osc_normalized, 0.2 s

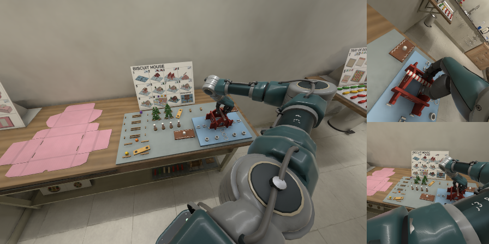R 337 -584 123, -2 2 -100, -52 -86 -1, 21, tips 15 27 125, 24 63 126, 6 63 126, -10 41 59, -22 41 54. Base. Head -43 49. Camera 109 -60 631, 48 -45 -75, -68 -73 0

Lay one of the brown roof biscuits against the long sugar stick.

[0.000, 0.000, 0.000, 0.000, 0.000, 0.000, 0.46, 0.000, 0.011, -0.006, 0.000, 0.000, 0.000, -0.001, -0.001, -0.006, 0.000, -0.007, 0.025, 0.005, -0.013, 0.019, 0.000, 0.000, 0.000, 0.000, 0.000]
